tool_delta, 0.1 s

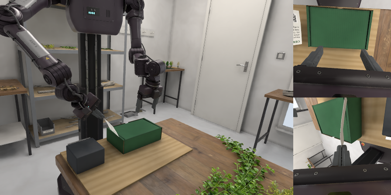R -187 343 792, 50 67 55, -56 73 -39, 0. L 20 307 845, -15 97 18, 78 0 63, 90. Base. Camera 517, 2 29 96, 100 -7 0

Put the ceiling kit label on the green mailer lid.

R495466538502505496500 L500500500 B500500500
